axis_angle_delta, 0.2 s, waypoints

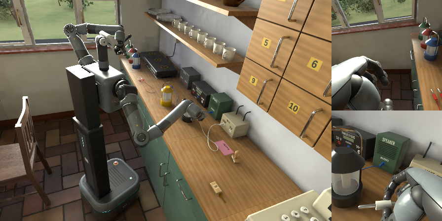R 428 -498 1009, 14 39 -91, 97 -22 5, 2, tips 16 32 107, 25 56 108, 6 44 64, -13 41 57. L 401 282 1234, 41 -5 -91, 4 -100 7, 13, tips 17 -26 107, 26 -67 109, 6 -44 75, -13 -40 67. Base. Camera -613 -1146 1892, 61 55 -57, 70 -71 7

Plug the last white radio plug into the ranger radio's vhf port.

right position: 8.9 -0.8 4.7; rotation: -0.03 -0.33 -0.94 17.7; gripper: 0.0; thumb: 0.3 1.1 -0.5; index: -0.1 -0.8 -0.5; middle: 0.0 0.0 -0.1; ring: 0.0 0.1 -0.1
left position: -0.1 0.1 0.0; gripper: 1.4; thumb: 0.0 0.1 0.1; index: 0.0 -0.1 0.0; middle: 0.0 0.0 0.1; ring: 0.0 -0.1 0.0
base: 0.0 0.0 0.0
